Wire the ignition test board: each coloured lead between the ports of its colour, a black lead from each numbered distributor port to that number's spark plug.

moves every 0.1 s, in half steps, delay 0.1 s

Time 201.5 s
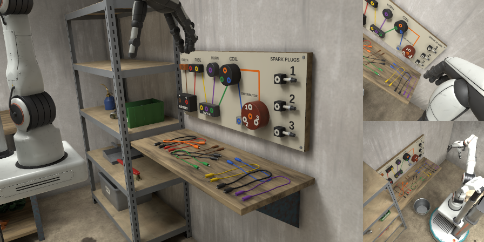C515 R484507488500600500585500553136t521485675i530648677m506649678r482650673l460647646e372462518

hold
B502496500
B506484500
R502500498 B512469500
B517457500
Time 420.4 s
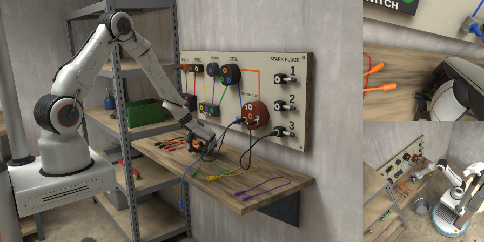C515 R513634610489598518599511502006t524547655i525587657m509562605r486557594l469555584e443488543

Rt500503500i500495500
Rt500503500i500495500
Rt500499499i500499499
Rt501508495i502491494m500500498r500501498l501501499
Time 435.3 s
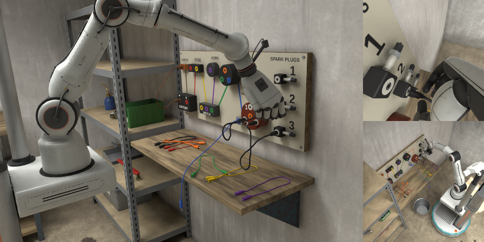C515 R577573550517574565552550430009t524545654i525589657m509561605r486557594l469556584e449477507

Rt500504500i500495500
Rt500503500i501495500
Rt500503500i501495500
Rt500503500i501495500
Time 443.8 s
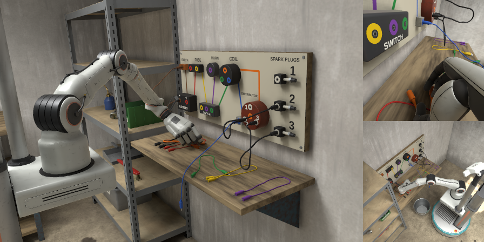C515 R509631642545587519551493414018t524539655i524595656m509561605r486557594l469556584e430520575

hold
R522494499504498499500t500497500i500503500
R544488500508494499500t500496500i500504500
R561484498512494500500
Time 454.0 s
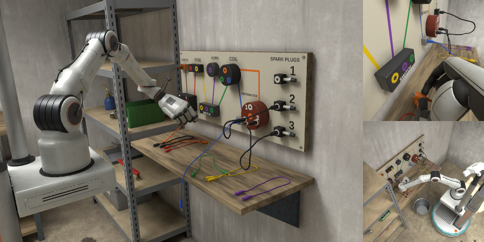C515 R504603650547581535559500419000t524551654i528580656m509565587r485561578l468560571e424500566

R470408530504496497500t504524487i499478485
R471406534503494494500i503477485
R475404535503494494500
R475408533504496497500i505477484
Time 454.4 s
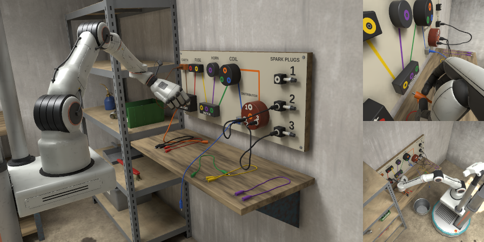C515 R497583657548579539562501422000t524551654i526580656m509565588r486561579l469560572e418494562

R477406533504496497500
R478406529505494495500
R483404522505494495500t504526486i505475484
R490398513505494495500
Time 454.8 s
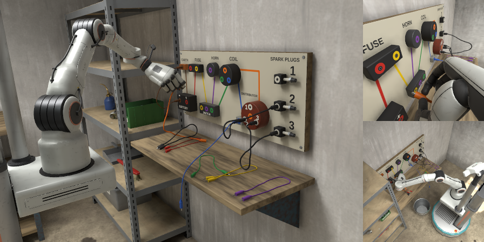C515 R492563664549577542565501424000t524551654i527580656m509565588r486561579l469560572e415491560

R493398505505494495500
R496398501505494495500
R496396499505494495500
R496398499504494497500
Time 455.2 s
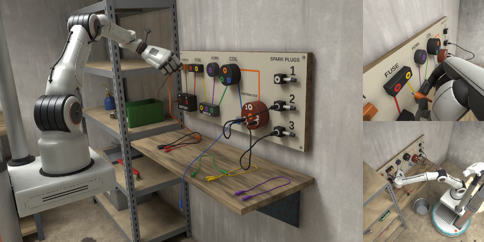C515 R491541667549573547569500427000t523551654i526580657m509565588r486561579l469560572e413486556

R496398499504494497500
R498400498505496495500
R498406498505496495500
R496416497503496496500
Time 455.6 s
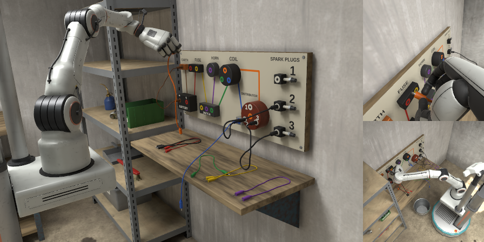C515 R490518668549571551571500430000t523551654i526580657m509565588r486561579l469560572e412483553

R496432497503496496500
R498450498
R501474496
R501492496502500498500
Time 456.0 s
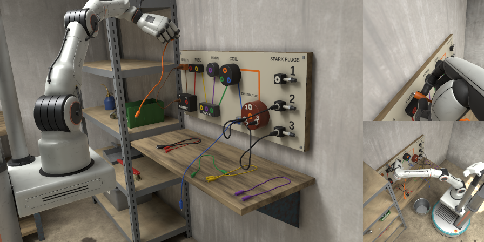C515 R489503668549569553573500432000t523551654i526580657m509565588r486561579l469560572e412483553

hold
hold
hold
hold
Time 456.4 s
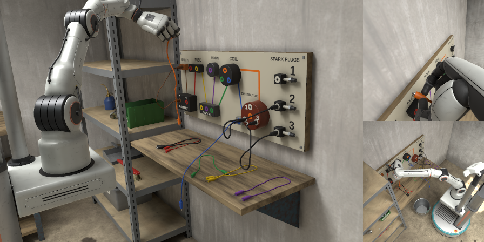C515 R490502669550568554573500432000t523551654i526580657m509565588r486561579l469560572e412483553

R497500494
R497500492
hold
hold
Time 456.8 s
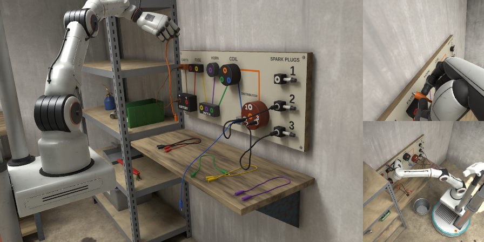C515 R489502668550568554573500432000t523551654i526580657m509565588r486561579l469560572e412483553

hold
hold
hold
hold
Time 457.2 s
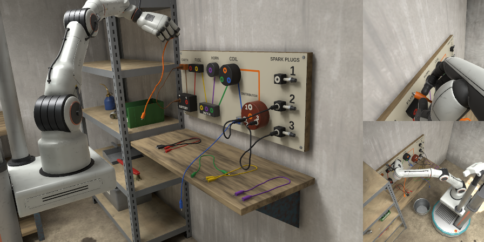C515 R489502668550568554573500432000t523551654i526580657m509565588r486561579l469560572e412483553

hold
hold
hold
hold
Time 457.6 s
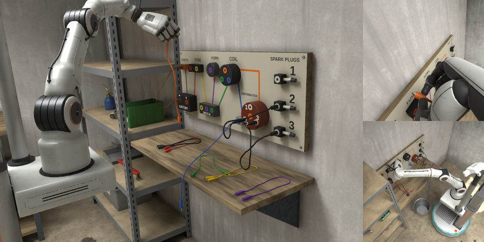C515 R490502668550568554573500432000t523551654i526580657m509565588r486561579l469560572e412483553

hold
hold
hold
hold
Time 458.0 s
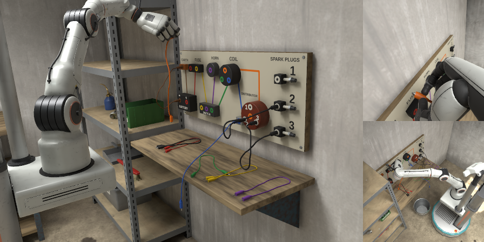C515 R490502668550568554573500432000t523551654i526580657m509565588r486561579l469560572e412483553

hold
hold
hold
hold
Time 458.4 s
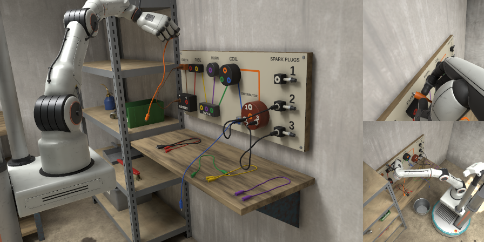C515 R489502668550568554573500432000t523551654i526580657m509565588r486561579l469560572e412483553

hold
hold
hold
hold
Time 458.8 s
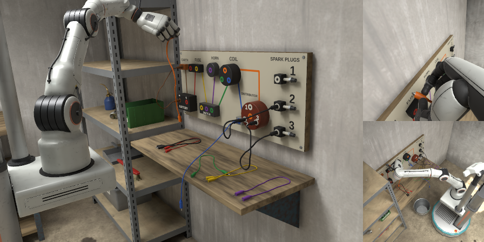C515 R490502668550568554573500432000t523551654i526580657m509565588r486561579l469560572e412483553

hold
hold
hold
hold
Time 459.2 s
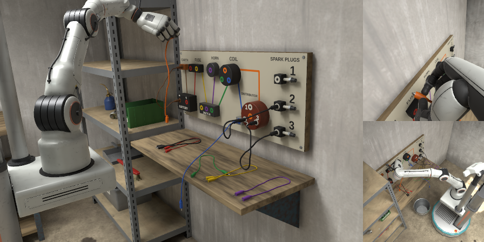C515 R490502668550568554573500432000t523551654i526580657m509565588r486561579l469560572e412483553

hold
hold
hold
hold
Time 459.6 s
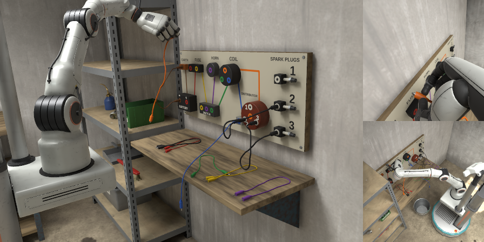C515 R489502668550568554573500432000t523551654i526580657m509565588r486561579l469560572e412483553

hold
hold
hold
hold
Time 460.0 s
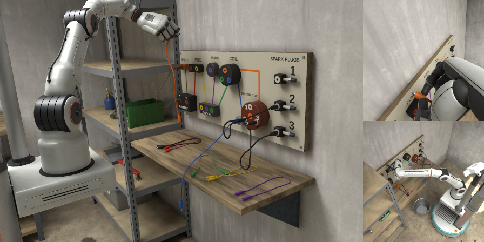C515 R490502668550568554573500432000t523551654i526580657m509565588r486561579l469560572e412483553

hold
hold
hold
hold
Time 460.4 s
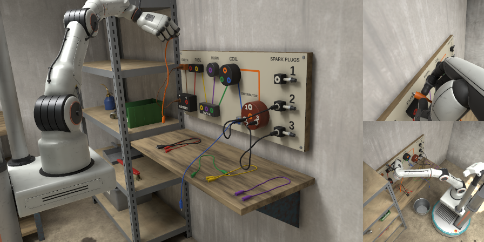C515 R490502668550568554573500432000t523551654i526580657m509565588r486561579l469560572e412483553

hold
hold
hold
hold
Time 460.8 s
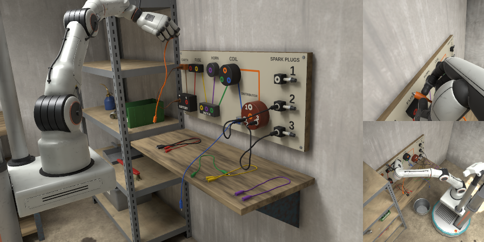C515 R489502668550568554573500432000t523551654i526580657m509565588r486561579l469560572e412483553

hold
hold
hold
hold
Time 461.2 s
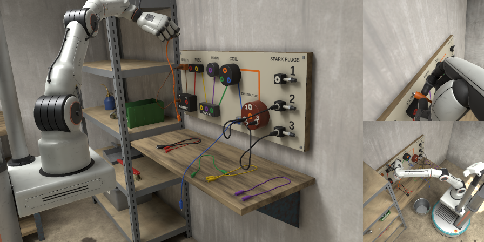C515 R490502668550568554573500432000t523551654i526580657m509565588r486561579l469560572e412483553

hold
hold
hold
hold
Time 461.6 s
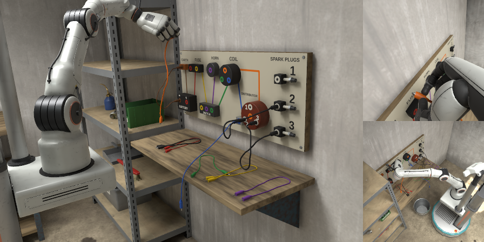C515 R489502668550568554573500432000t523551654i526580657m509565588r486561579l469560572e412483553

hold
hold
hold
hold
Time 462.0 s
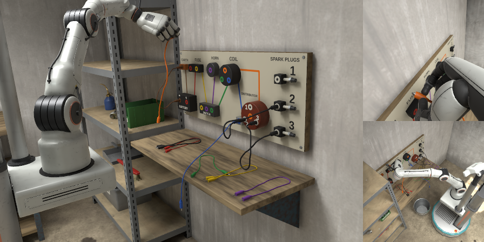C515 R489502668550568554573500432000t523551654i526580657m509565588r486561579l469560572e412483553

hold
hold
hold
hold
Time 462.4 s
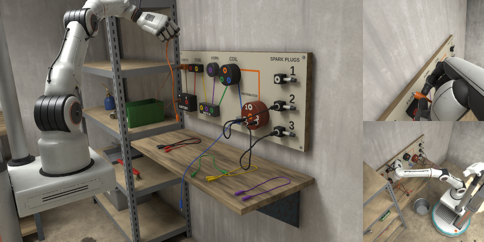C515 R490502668550568554573500432000t523551654i526580657m509565588r486561579l469560572e412483553

hold
hold
hold
hold
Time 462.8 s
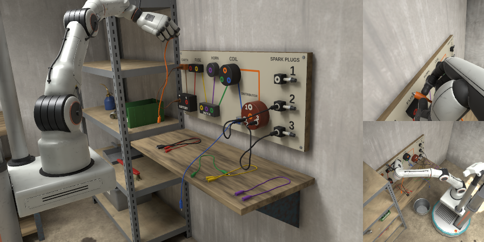C515 R489502668550568554573500432000t523551654i526580657m509565588r486561579l469560572e412483553

hold
hold
hold
hold
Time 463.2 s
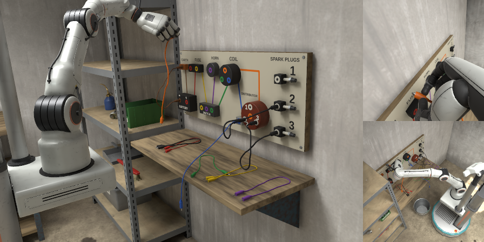C515 R489502668550568554573500432000t523551654i526580657m509565588r486561579l469560572e412483553

hold
hold
hold
hold
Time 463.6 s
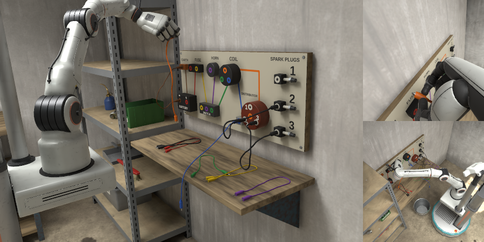C515 R490502668550568554573500432000t523551654i526580657m509565588r486561579l469560572e412483553

hold
hold
hold
hold
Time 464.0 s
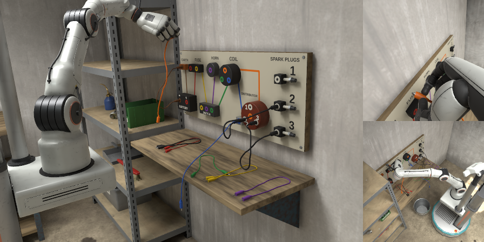C515 R489502668550568554573500432000t523551654i526580657m509565588r486561579l469560572e412483553

hold
hold
hold
hold
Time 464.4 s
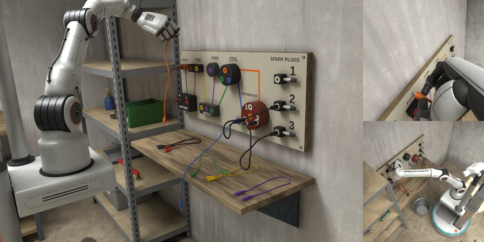C515 R489502668550568554573500432000t523551654i526580657m509565588r486561579l469560572e412483553

hold
hold
hold
hold
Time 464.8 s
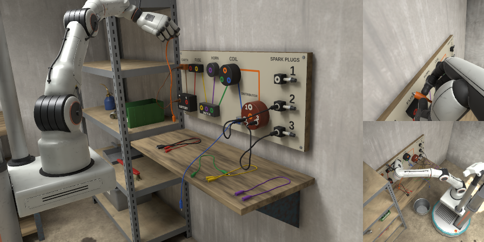C515 R490502668550568554573500432000t523551654i526580657m509565588r486561579l469560572e412483553

hold
hold
hold
hold
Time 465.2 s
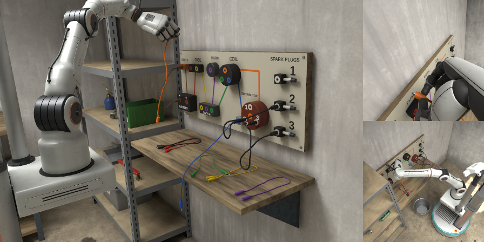C515 R489502668550568554573500432000t523551654i526580657m509565588r486561579l469560572e412483553

hold
hold
hold
hold
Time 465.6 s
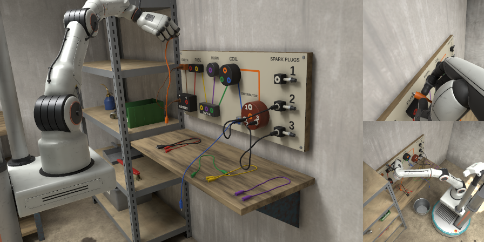C515 R490502668550568554573500432000t523551654i526580657m509565588r486561579l469560572e412483553

hold
hold
hold
hold
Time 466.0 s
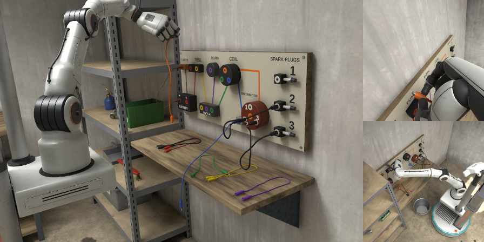C515 R490502668550568554573500432000t523551654i526580657m509565588r486561579l469560572e412483553

hold
hold
hold
hold
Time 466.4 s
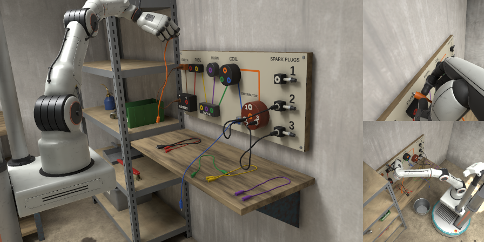C515 R489502668550568554573500432000t523551654i526580657m509565588r486561579l469560572e412483553

hold
hold
hold
hold
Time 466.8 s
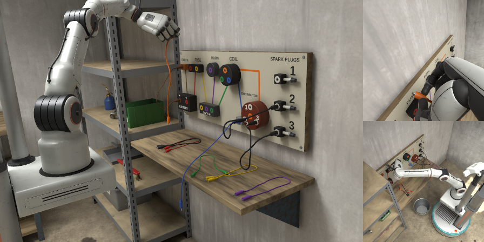C515 R490502668550568554573500432000t523551654i526580657m509565588r486561579l469560572e412483553

hold
hold
hold
hold
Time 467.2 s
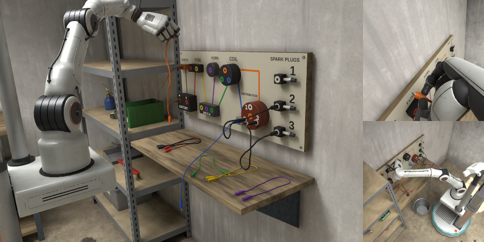C515 R490502668550568554573500432000t523551654i526580657m509565588r486561579l469560572e412483553

hold
hold
hold
hold
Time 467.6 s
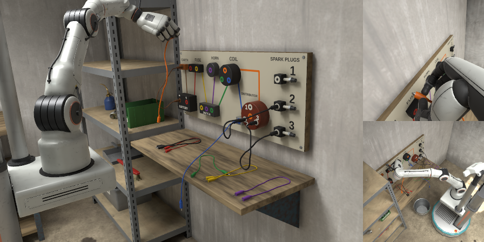C515 R489502668550568554573500432000t523551654i526580657m509565588r486561579l469560572e412483553

hold
hold
hold
hold
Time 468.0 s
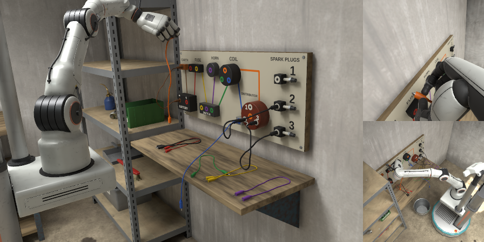C515 R490502668550568554573500432000t523551654i526580657m509565588r486561579l469560572e412483553

R496502481
R496504467500500502500
R507504444497502504500
R522508428495504505500
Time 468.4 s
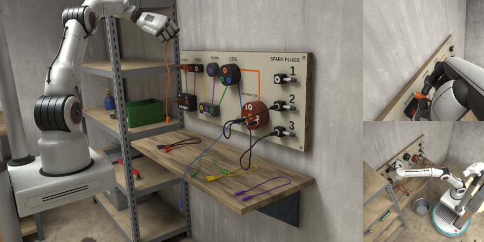C515 R489503666550568554573500432000t523551654i526580657m509565588r486561579l469560572e411480549

R541512419495506505500
R554516414495506505500
R560522413493506507500
R556528417493506507500
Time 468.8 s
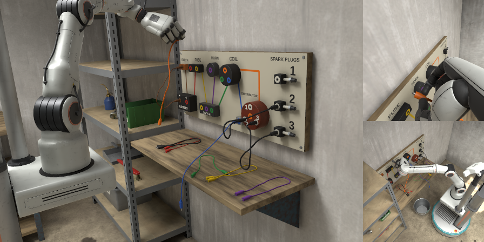C515 R498506649549571550571501429000t523551654i526580657m509565588r486561579l469560572e412473537

R551540418495506507500
R549548418495506505500
R547552420493506505500
R543554421493508505500
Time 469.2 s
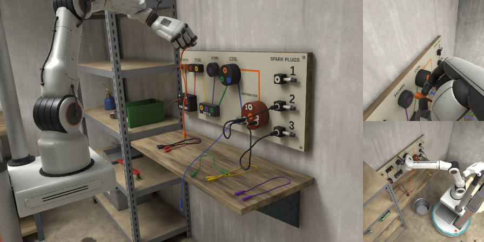C515 R510515632547576546568502427000t523551654i526580657m509565588r486561579l469560572e414469527

R541556423495508505500
R539560422495506505500
R537562422493506507500
R532562424493506507500
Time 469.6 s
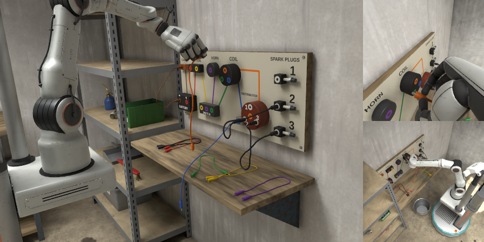C515 R519528616546579541565502424000t523551654i526580657m509565588r486561579l469560572e414467521

R530564423495506505500
R530566423495506505500
R530564423493506505500
R530568425493508505500
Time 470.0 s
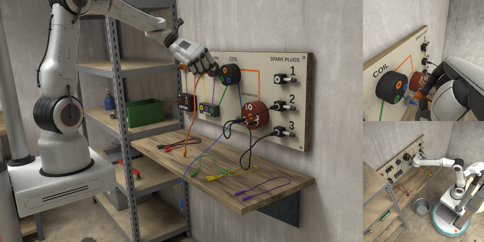C515 R526542600543582536562502422000t523551654i526580657m509565588r486561579l469560572e415466517

R530570427495508505500
R529572431495506505500
R529574435493506505500
R527576437493506505500
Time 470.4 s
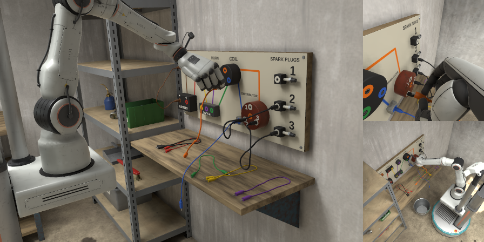C515 R533558584541586531559501419000t523551654i526580657m509565588r486561579l469560572e419466516

R527582437495506505500
R526578439495506505500
R527572447495506505500
R530562458496504503500
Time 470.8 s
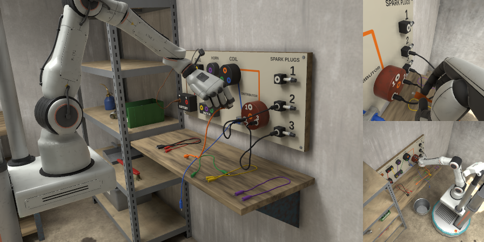C515 R539575571538589526555501417000t523551654i526580657m509565588r486561579l469560572e425469518

R534550472496504503500
R532532488
R521516497
hold
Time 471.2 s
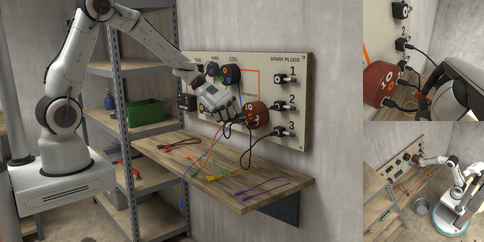C515 R546587566536590523553500415000t523551654i526580657m509565588r486561579l469560572e434473522

Rt504524487i505476484
Rt503520490i504480487m500500499r500501498l500500499
Rt502516493i503483491m500501498r500501497l500501498
Rt502512495i502487493r500501498
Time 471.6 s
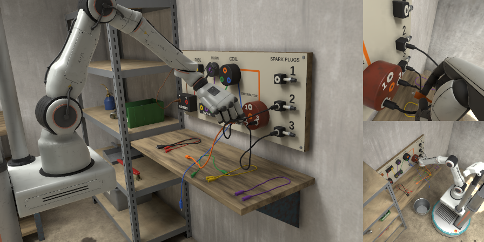C515 R547587566537590523553500415000t523551654i526580657m509565588r486561579l468560572e434473522

R500498498m501500500l501500500
Rm500499502r500500501l501499501
hold
hold
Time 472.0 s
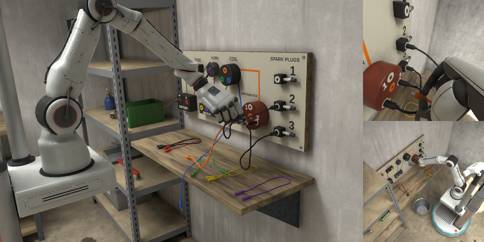C515 R547587566537590523553500415000t523551655i526580657m509565587r486562578l468560571e434473523

hold
R517498508505500511500
R534496519507498521500
R541494522509498525500t502514494i503486492r499500501l501499501
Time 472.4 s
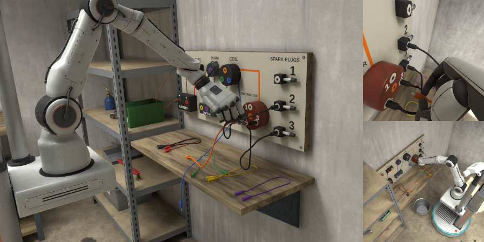C515 R550587568532591525553504415000t523551655i526580657m509564588r486562578l468560571e436474523

R536494519507498523500t502516492i503484490
R528494514506498519500t503519491i504481488
R517498508504498513500t503521489i504479486
R508498503t504524488i505477485
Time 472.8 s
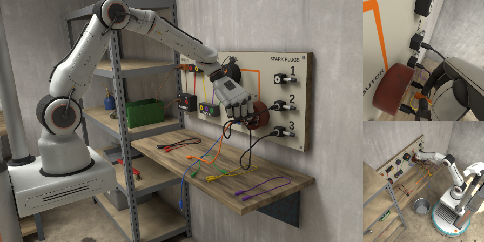C515 R556586572517594528552516416000t523551655i526580657m509564588r485561579l469559572e444479525

Rt504526486i505475483
Rt503522488i503478485r500500499l500501500
Rt503518491i503482488m500501498r500501497l500501498
Rt503513493i503485491
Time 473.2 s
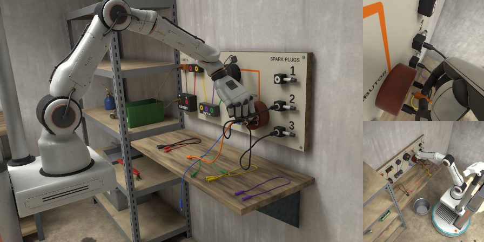C515 R556586573516594529552517417000t523551655i526580657m509564588r485561579l468560572e445480525

Rt502511494i502487492m500500499r500501499l501500499
Rm500499501r500500501l501500501
hold
hold
